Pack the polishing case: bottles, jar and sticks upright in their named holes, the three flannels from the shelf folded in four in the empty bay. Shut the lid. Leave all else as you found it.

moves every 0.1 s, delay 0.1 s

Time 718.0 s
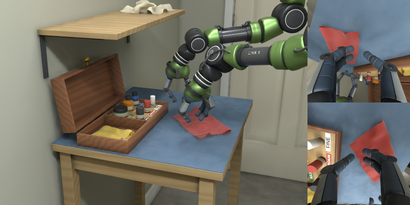C519 R519617602507600507600494493018t500482645i512517646m488517646e617542604 L529617554498591541409515461023t500520646i512481647m488481647e600537475

L501497499
hold
hold
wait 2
R507500495501498500500t500495500i500505500m500505500 L502500496503499503500t500504500i500496500m500496500
R514500489502496500500 L503501493505499505500t500506500i500494500m500494500
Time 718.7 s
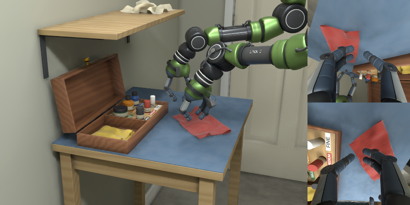C519 R520617603507600506600494493019t500482645i512518646m488517646e618542604 L529616554497591542409515461023t500520646i512480647m488481647e601536475

R522501483502494499500 L504501488508498508500
R527501478502492499500 L505500486510497509500
R530502476503491499500 L506500484511497510500
R531502475503490499500 L506501483511497511500
R531502476503490499500 L506501484511497511500
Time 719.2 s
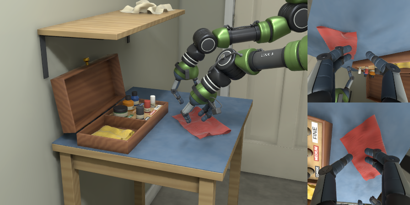C519 R530617595507599511600493503028t500477645i512522646m488522646e626541606 L530616548484584552409509459034t500526646i512475647m488475647e609532467

R531503476503490498500 L506501484511497511500
R531503476503490498500 L506501485511497510500
R530503476503490498500 L506501486510498509500
R531503476503491499500 L504500489508498507500
R530504476503491499500 L503500492506498506500
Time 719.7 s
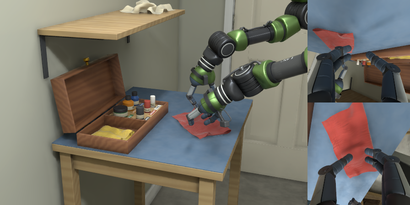C519 R543619584507598517598490518028t500477645i512522646m488522646e633540612 L532617542470571563410502456034t500526646i512475647m488475647e615528463

R531506477504491499500 L502500496504499504500
R530509478504491500500
R530513479505492501500
R528517481505493501500 L500500500
R523521485504494501500
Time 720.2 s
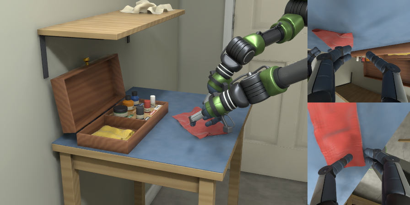C519 R556622575504597525595489530028t500477645i512522646m488522646e632539620 L533617541466567566411500455034t500526646i512475647m488475647e616527463

R517523489503496501500
R510522493
R505519497
R502512499
R501506500
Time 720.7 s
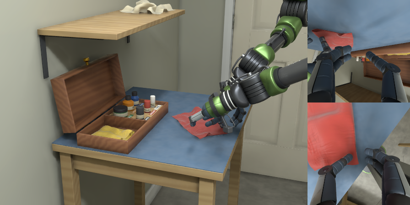C519 R562631571501596528594489533028t500477645i512522646m488522646e629539620 L533617540466567566411500455034t500526646i512475647m488475647e616527463

hold
hold
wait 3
R499500501 L499500500
R498500501
hold
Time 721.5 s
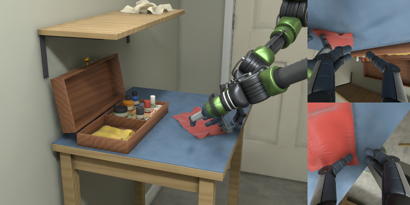C519 R562632571502596528594489533028t500477645i512522646m488522646e629539619 L533617540466567566411500455034t500526646i512475647m488475647e616527463

hold
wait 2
R501501500
R501502500
R500503500
hold
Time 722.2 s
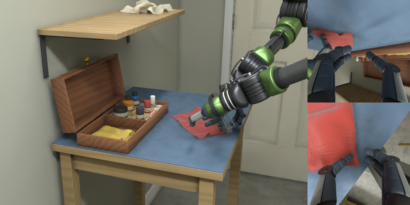C519 R561633571502596528594489533028t500477645i512522646m488522646e628539619 L533617540466567566411500455034t500526646i512475647m488475647e616527463

R500502500
hold
R500500500t500499501
Rt500498501
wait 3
Rt500497501
R501500500
R501497500500499499500
R500493500
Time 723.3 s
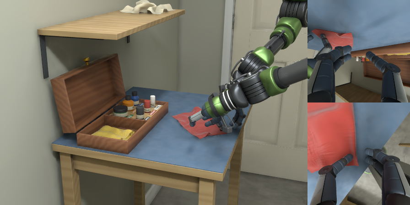C519 R561633571502596528594489533028t500477646i512522646m488522646e629539619 L533617540466567566411500455034t500526646i512475647m488475647e616527463

R497492500t500498500
R495494499500500499500t500500499
R494498498t500501499
R495501498
R498504499t500501500
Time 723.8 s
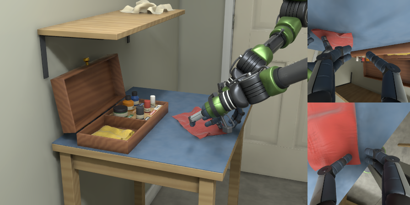C519 R560631570503596528593487534030t500475645i512522646m488522646e628540618 L533617540466567566411500455034t500526646i512475647m488475647e616527463

R499505500
hold
hold
hold
hold
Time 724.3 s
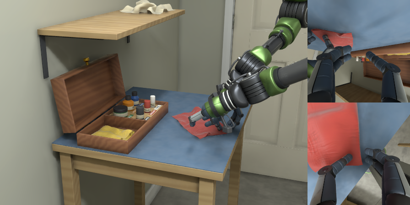C519 R559632570503596528593487534029t500476645i512522646m488522646e628540617 L533617540466567566411500455034t500526646i512475647m488475647e616527463

R500501500
hold
R500502500
hold
R501502500
R501502500
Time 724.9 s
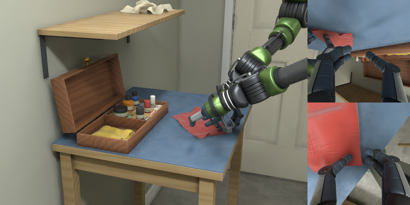C519 R559633570503596528593487534029t500476645i512522646m488522646e628540617 L533617540466567566411500455034t500526646i512475647m488475647e616527463

hold
R500500500
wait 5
R501500501t500503500i500496500m500496500
R500500501t500504500i500495500
R500500500t500504500m500496500
R499500500t500504500i500495500m500496500
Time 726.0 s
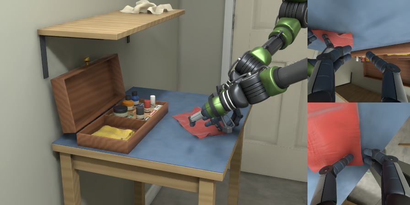C519 R559633570503596528593487534021t500480645i512518646m488519646e627540617 L533617540466567566411500455034t500526646i512475647m488475647e616527463

R498500499t500504500i500495500m500496500
R498501499t500504500i500495500m500496500
R498501500t500504500i500495500m500496500
R498502500t500504500i500495500m500495500
R498502500t500504500i500495500m500495500
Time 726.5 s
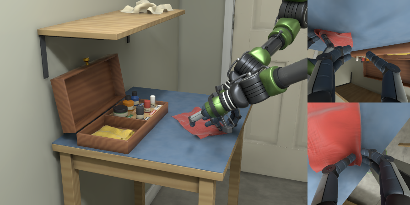C519 R558633570503596528593487534010t500485645i512511647m488513647e627540616 L533617540466567566411500455034t500526646i512475647m488475647e616527463

R498501500t500504500i500495500m500495500
R499501500t500504500i500495500m500495500
Rt500504500i500495500m500495500
R500502501t500504500i500495500m500495500
R500502501t500505500i500494500m500494500
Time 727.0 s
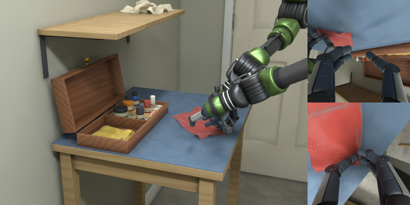C519 R557633570503596528593487534000t500490646i512505647m488508647e626540616 L533617540466567566411500455034t500526646i512475647m488475647e616527463

Rt500505500m500493500
R500502501t500501499m500492499
Rt500508497i500492497m500492497
Rt500519490i500484492m500484492
Rt500528484i500478487m500477487
